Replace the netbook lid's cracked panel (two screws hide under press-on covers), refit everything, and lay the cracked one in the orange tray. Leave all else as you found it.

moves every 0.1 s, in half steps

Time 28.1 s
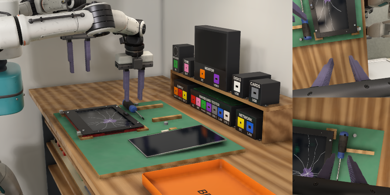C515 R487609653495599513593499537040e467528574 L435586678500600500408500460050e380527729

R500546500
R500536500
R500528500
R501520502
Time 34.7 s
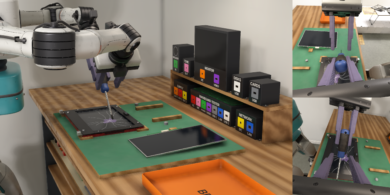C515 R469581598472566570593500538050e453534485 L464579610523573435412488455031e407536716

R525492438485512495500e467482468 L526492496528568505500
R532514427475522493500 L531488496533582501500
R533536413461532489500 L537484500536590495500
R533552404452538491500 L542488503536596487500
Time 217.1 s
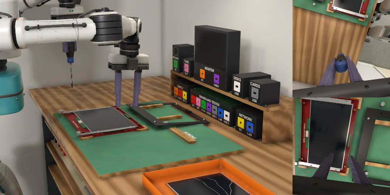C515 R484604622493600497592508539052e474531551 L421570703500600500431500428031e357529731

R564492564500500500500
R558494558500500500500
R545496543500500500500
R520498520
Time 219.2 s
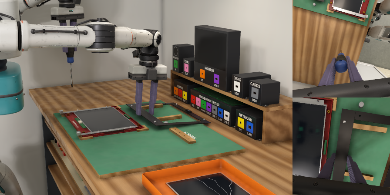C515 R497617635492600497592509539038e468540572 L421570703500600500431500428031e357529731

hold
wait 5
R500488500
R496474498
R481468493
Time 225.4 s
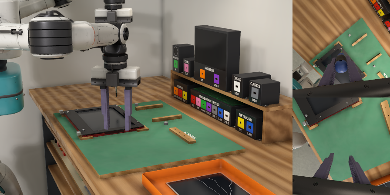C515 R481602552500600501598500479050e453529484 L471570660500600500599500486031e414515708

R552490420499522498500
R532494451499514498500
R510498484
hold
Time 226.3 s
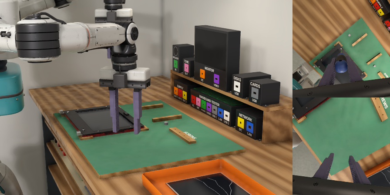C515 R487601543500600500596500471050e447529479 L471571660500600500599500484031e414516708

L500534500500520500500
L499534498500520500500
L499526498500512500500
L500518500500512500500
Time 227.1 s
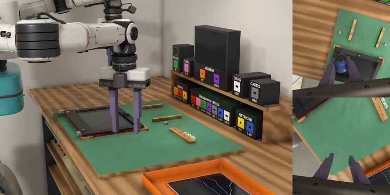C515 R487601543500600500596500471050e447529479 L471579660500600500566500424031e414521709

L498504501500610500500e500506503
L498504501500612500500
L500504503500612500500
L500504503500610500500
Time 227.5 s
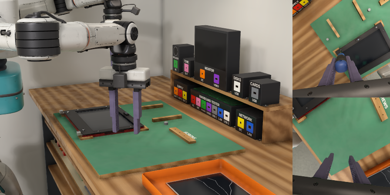C515 R487601543500600500596500471050e447529480 L470579660500600500486500401031e414523709

L500504503500610500500
L500504503500610500500
L501504502500610500500
L501504502500610500500
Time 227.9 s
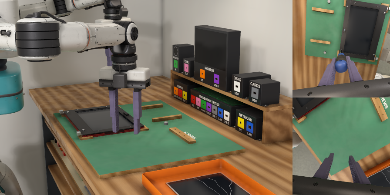C515 R487601543500600500596500471050e447529480 L470579661500600500417500445031e415525709

L501504502500610500500e502502499
L503504500500610500500
L503504500500612500500
L503504500500612500500
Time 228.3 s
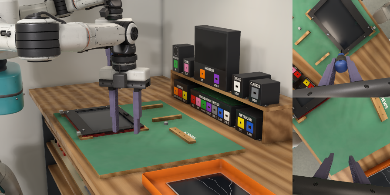C515 R487601543500600500596500471050e447529479 L471579661500600500404500526031e415525709

L503504500500610500500
L503504500500610500500
L502504499500610500500
L502504499500610500500
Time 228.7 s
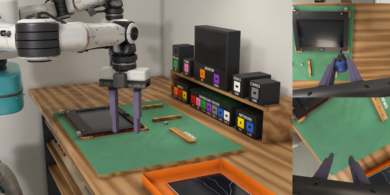C515 R487601543500600500596500471050e447529479 L471579661500600500447500585031e415527709

L502504499500610500500
L502504499500602500500e502500499
L500504497500564500500
L499504498500522500500
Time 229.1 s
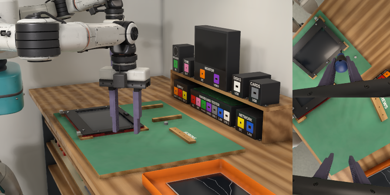C515 R487601543500600500596500471050e447529479 L471579660500600500523500597031e416527709

L500504500
hold
hold
L500496500
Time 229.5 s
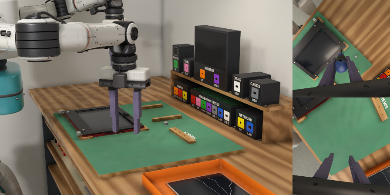C515 R487601543500600500596500471050e447529479 L471579660500600500525500597031e416527709

L500488500500492500500
L500486500500452500500
L500492500500408500500
L498500501500390500500
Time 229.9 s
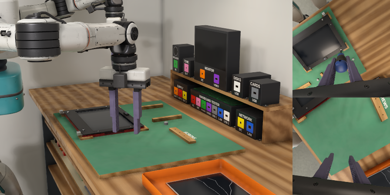C515 R487601543500600500596500471050e447529479 L471577661500600500489500599031e416526709

L498500501500388500500
L498500501500388500500
L498500501498388501500e496488501
L498500501498388501500
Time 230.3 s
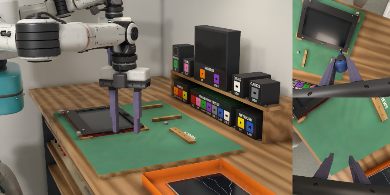C515 R487601543500600500596500471050e447529479 L471577661500600500417500556031e415525709

L500498500500386500500
L499500498502386499500
L497500500502388499500
L497500500499388498500
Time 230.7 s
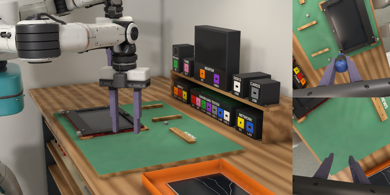C515 R487601543500600500596500471050e447530479 L471577661500600501404500473031e415523709

L499500498499388498500
L499500498500386500500
L500500497500386500500
L500500497500388500500
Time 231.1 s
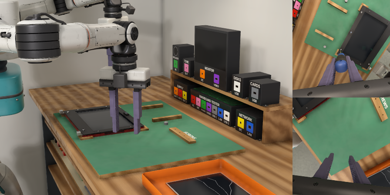C515 R487601543500600500596500471050e447530479 L470577660500600500459500409031e414522709

L499500498500388500500e499484498
L500498500500386500500
L502498499500386500500
L502502499500388500500
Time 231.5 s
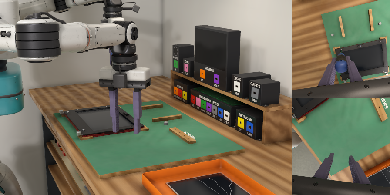C515 R487601543500600500596500471050e447529479 L470577660500600500543500410031e414520709

L502500499500388500500
L502498499500386500500
L502500499500394500500
L502508499500436500500
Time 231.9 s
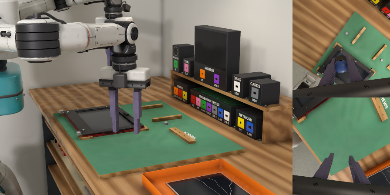C515 R487601543500600500596500471050e447529479 L471577660500600500596500472031e414518708

L500514500500486500500
L498512501500544500500
L497506500500592500500
L498506501500612500500
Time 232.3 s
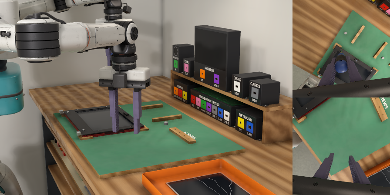C515 R487601543500600500596500471050e447529479 L471579660500600500586500448031e414520709

L498506501498614501500e500508503
L500506503498614501500
L498506501500614500500
L498506501500614500500
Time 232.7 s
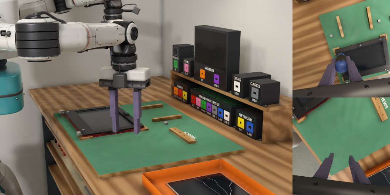C515 R487601543500600500596500471050e447529479 L470579660500600500516500401031e414521709

L500506503500616500500
L500506503498616501500
L500506503500614500500
L500506503500614500500e498502501
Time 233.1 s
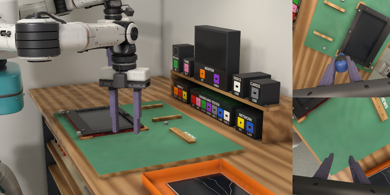C515 R487601543500600500596500471050e447529479 L470579660500600500435500424031e414523709

L503506503500616500500
L503506503500616500500
L501506502500614500500
L503506500500614500500
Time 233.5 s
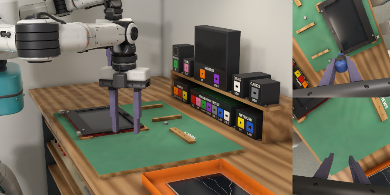C515 R487601543500600500596500471050e447529479 L471579661500600500400500500031e414524709

L503506500500616500500
L503506500500616500500
L502506499500614500500
L502506499500614500500
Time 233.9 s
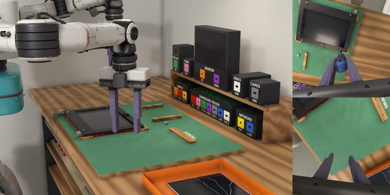C515 R487601543500600500596500471050e447529479 L471579661500600500436500577031e415526709

L502506499500616500500
L502506499500616500500e500500500
L502506499500606500500
L502506499500566500500
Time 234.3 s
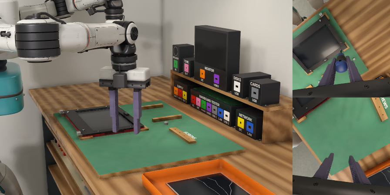C515 R487601543500600500596500471050e447529479 L471579660500600500515500599031e416526709

L500506500500524500500
hold
hold
L500496500
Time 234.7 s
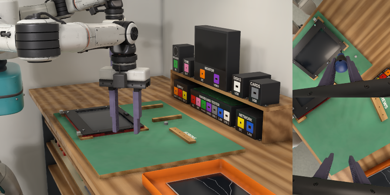C515 R487601543500600500596500471050e447529479 L471579660500600500525500597031e416526709

L500488500500494500500
L500488500500454500500
L500494500500410500500
L498498501500390500500
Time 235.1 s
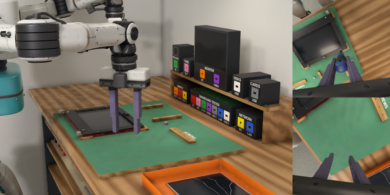C515 R487601543500600500596500471050e447529479 L471577661500600500479500598031e416525708

L498500501500388500500
L498500501500388500500
L498500501500386500500
L498500501499386498500
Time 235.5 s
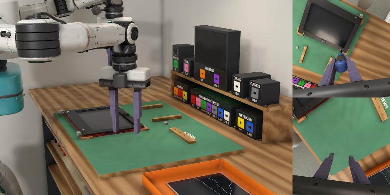C515 R487601543500600500596500471050e447529479 L471577661500600500411500547031e415524709

L498500501499388498500e494486502
L497500500500388500500
L499498498500386500500
L499500498500388500500
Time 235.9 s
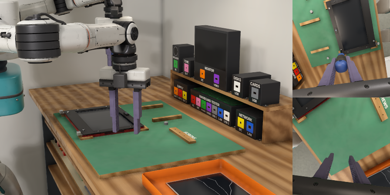C515 R487601543500600500596500471050e447530479 L471577661500600500407500463031e414522709

L499500498500388500500
L499500498499386498500
L499500498499386498500
L499500498500388500500
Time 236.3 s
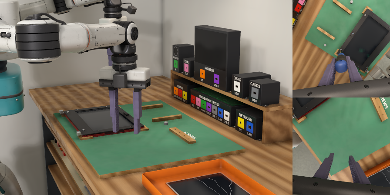C515 R487601543500600500596500471050e447530479 L470577660500600500469500405031e414521709

L502500499500388500500
L502500499500386500500e500484497
L502500499500386500500
L502498499500388500500
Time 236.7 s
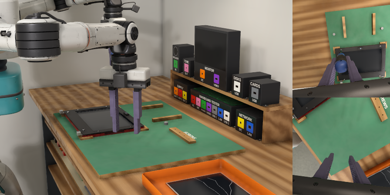C515 R487601543500600500596500471050e447529479 L471578660500600500552500415031e414519709

L502500499500388500500
L502500499500388500500
L502500499500394500500
L500508500500434500500
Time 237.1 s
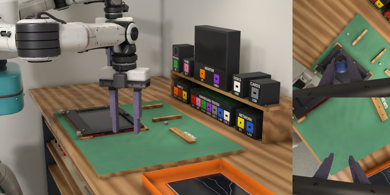C515 R487601543500600500596500471050e447529479 L471578660500600500597500478031e414517708

L500514500500486500500
L498510501500546500500
L498506501500592500500
L498506501500610500500
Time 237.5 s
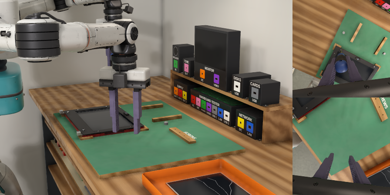C515 R487601543500600500596500471050e447529479 L471579660500600500580500439031e414519709

L498506501500614500500e500508503
L498506501500616500500
L498506501500616500500
L500506503500614500500
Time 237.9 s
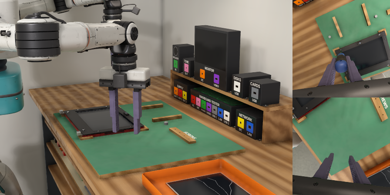C515 R487601543500600500596500471050e447529479 L470579660500600500505500400031e414520709

L500506503500614500500
L500506503500616500500
L500506503500616500500
L503506503500614500500
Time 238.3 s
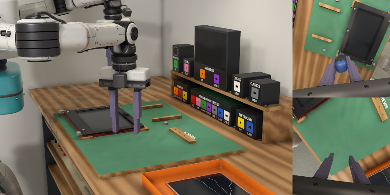C515 R487601543500600500596500471050e447529479 L470579661500600500427500432031e414523709

L503506503500614500500e500502500
L501506502500616500500
L501506502500616500500
L503506500500616500500
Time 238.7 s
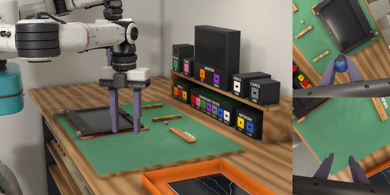C515 R487601543500600500596500471050e447529479 L471579661500600500401500512031e414523709

L503506500500614500500
L503506500500614500500
L502506499500616500500
L502506499500616500500
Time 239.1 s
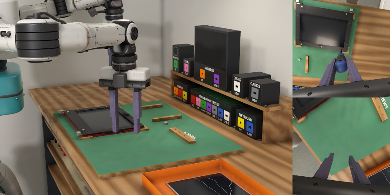C515 R487601543500600500596500471050e447529479 L471579661500600500445500583031e415525709

L502506499500616500500
L502506499500614500500e500502500
L500506497500606500500
L499506498500568500500
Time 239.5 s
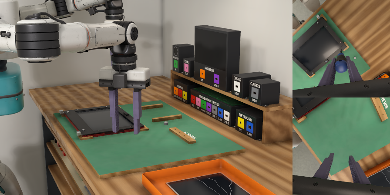C515 R487601543500600500596500471050e447529479 L471579660500600500520500598031e415526709

L500506500
hold
L500506500500502500500
L500504500
L500496500
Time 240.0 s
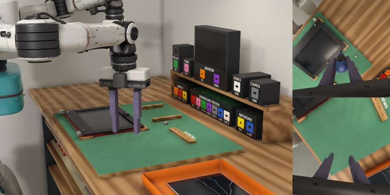C515 R487601543500600500596500471050e447529479 L471579660500600500525500597031e415526709

L500488500500494500500
L500486500500452500500
L500494500500410500500
L498500501500392500500
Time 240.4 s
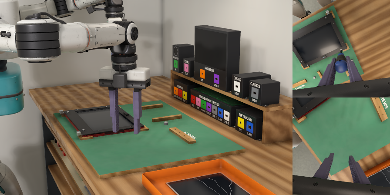C515 R487601543500600500596500471050e447529479 L471577661500600500479500598031e416525708

L498500501500388500500
L498500501500386500500
L498500501500386500500e495492504
L498500501499388498500
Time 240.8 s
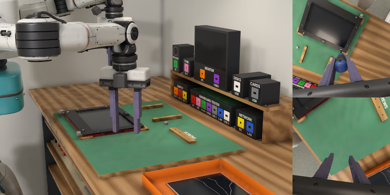C515 R487601543500600500596500471050e447529479 L471577661500600500412500547031e415524709

L498500501499388498500
L497500500498386501500
L499500498498386501500e499490498
L499500498500388500500
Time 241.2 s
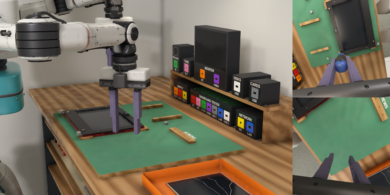C515 R487601543500600500596500471050e447529480 L471578661500600500407500462031e414522709

L499498498502388499500
L499500498500388500500
L499500498500388500500
L500500500500386500500e497488500
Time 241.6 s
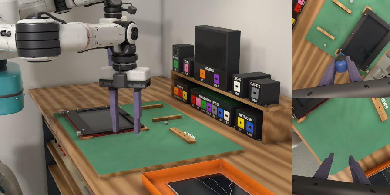C515 R487601543500600500596500471050e447529479 L470578660500600500468500405031e414521709

L500500497500386500500
L500500497500386500500
L502500499500388500500
L502498499500388500500e497482497
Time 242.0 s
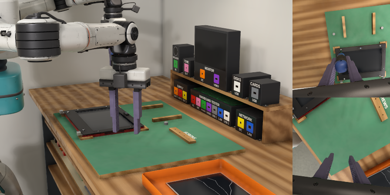C515 R487601543500600500596500471050e447529479 L471578660500600500552500415031e414519709

L502500499500386500500
L502500499500386500500
L502502499500396500500
L500508500500436500500
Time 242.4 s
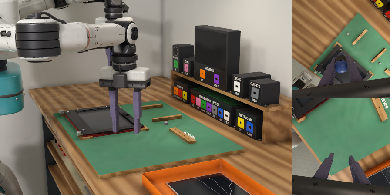C515 R487601543500600500596500471050e447529479 L471578660500600500597500477031e413516708

L500512500500486500500
L498510501500544500500
L498506501500590500500
L498506501500610500500
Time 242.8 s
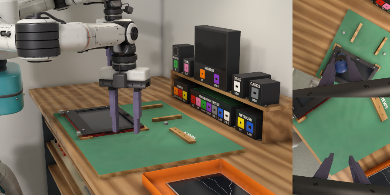C515 R487601543500600500596500471050e447529479 L471579660500600500580500440031e414517709

L498506501500616500500
L498506501500616500500
L498506501500614500500
L500506503500614500500e500508503
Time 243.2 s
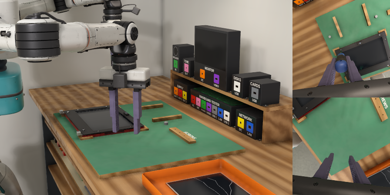C515 R487601543500600500596500471050e447529479 L470579660500600500506500400031e414520709

L500506503498616501500
L500506503500616500500
L500506503500616500500
L501506502500614500500
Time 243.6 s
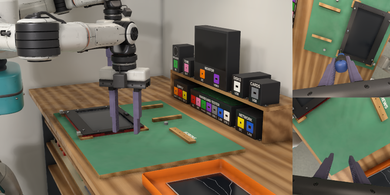C515 R487601543500600500596500471050e447529479 L470579661500600500427500432031e414522709

L501506502500614500500
L501506502500616500500
L501506502500616500500e500502500
L503506500500614500500
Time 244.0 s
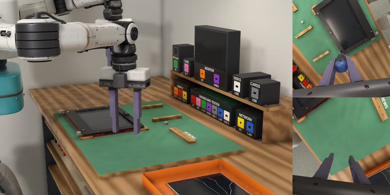C515 R487601543500600500596500471050e447529479 L471579661500600500401500512031e414523709

L503506500500614500500
L503506500498616501500
L503506500498616501500
L502506499500614500500
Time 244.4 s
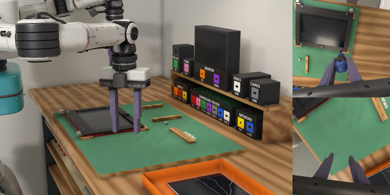C515 R487601543500600500596500471050e447529479 L471579661500600500445500583031e415525709

L500506497500614500500
L500506497500616500500
L500506497500608500500
L500506500500568500500
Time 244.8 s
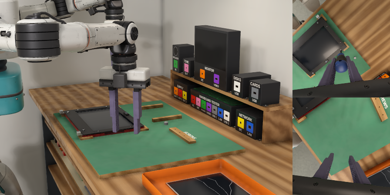C515 R487601543500600500596500471050e447529479 L471579660500600500520500598031e416526709

hold
hold
hold
L500496500
L500488500500494500500
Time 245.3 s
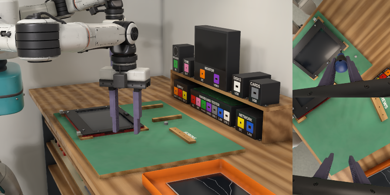C515 R487601543500600500596500471050e447529479 L471579660500600500524500597031e416526709

L500488500500454500500e499482498
L498494501500410500500
L500498503500390500500
L498500501498388501500
